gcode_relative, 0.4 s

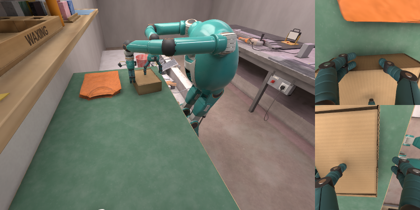R 411 -28 100, 7 2 -100, -99 -15 -7, 106, tips 0 -59 147, 12 64 147, -12 64 147. L 573 -1 73, 0 1 -100, 2 -100 -1, 52, tips 0 35 145, 12 -34 147, -12 -34 146. Base. Camera 620 976 585, -19 -76 -62, -97 23 1

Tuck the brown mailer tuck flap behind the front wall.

T1 G91 G1 X0.1 Y0.1 Z20.4 A0.0 B0.0 C0.0 S111.5
T1 M100 (thumb) 0.0 -6.2 -1.2
